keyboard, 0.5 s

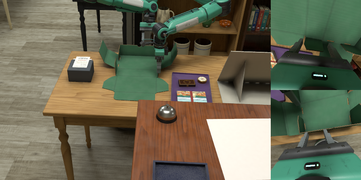R 82 873 1689, -3 87 -49, -100 0 6, 55. L 130 908 1491, 0 100 0, 5 0 100, 90. Base. Camera 954, 0 58 81, 100 0 0

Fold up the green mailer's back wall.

L> d1 r4 w13
